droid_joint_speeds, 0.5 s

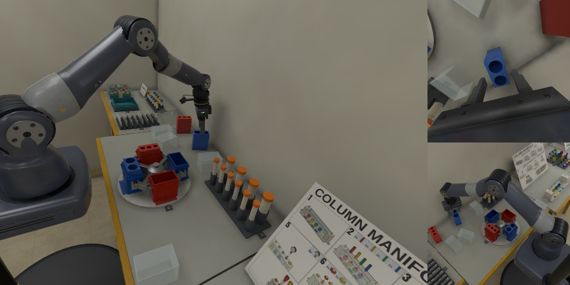R joints -19 61 51 -6 61 42, 661 185 914, 13 -5 -99, 36 93 0, 58. Torso joints 540. Base. Camera 195 -583 1363, 50 70 -50, 85 -50 15

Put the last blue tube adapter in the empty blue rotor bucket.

[0.00, 0.03, 0.03, 0.00, -0.05, 0.00, 0.47, 0.000, 0.000, 0.000, 0.000]
